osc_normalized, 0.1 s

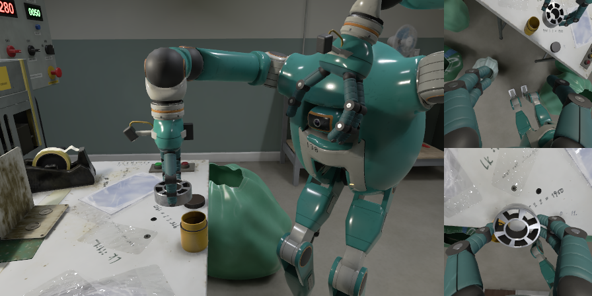R 626 -109 105, 2 0 -100, -61 -79 -1, 66, tips 0 -46 145, 12 37 147, -12 38 147. L 463 105 250, 28 -26 -92, -29 -94 17, 96, tips 0 59 146, 12 -55 147, -12 -55 147. Camera 950 335 381, -69 -65 -33, -68 73 -1

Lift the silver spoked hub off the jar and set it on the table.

[-0.006, -0.145, -0.009, -0.003, 0.003, -0.047, 0.18, 0.000, 0.000, 0.000, 0.000, 0.000, 0.000, 0.000, 0.000, 0.000, 0.073, -0.026, -0.112, -0.090, -0.131, -0.095, -0.44, 0.000, 0.012, 0.000, 0.000, 0.008, 0.000, 0.000, 0.008, 0.000]
